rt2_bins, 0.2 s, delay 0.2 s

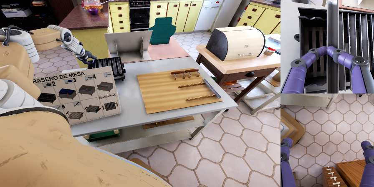R 246 -374 434, 42 11 -90, 64 -74 21, 126, tips 0 -74 146, 0 74 147. L 454 726 161, 48 26 -84, 73 -65 22, 0, tips 0 7 144, 0 -6 146. Base. Head 34 49. Camera 80 46 612, 54 37 -75, 56 -83 0

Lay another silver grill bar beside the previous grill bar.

0 128 128 128 128 128 128 0 128 128 128 128 128 128 125 128 117 132 132 132 255 128 128 128 128 128 128 128 128 128 128 128
